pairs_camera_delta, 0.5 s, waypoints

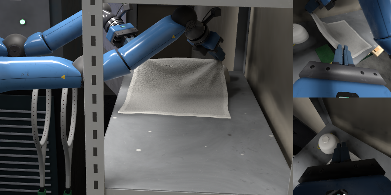R 237 -138 1533, 57 41 71, 68 26 -69, 4. L -23 -147 1547, 61 68 -40, -70 24 -67, 7. Camera 1885, 2 -94 -34

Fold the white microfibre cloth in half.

R: position x=+0 y=+0 z=+3 rotation rx=-0.1 ry=+0.0 rz=+0.0 grip=-1 | L: position x=-2 y=-1 z=+2 rotation rx=-0.1 ry=-0.1 rz=+0.0 grip=+1
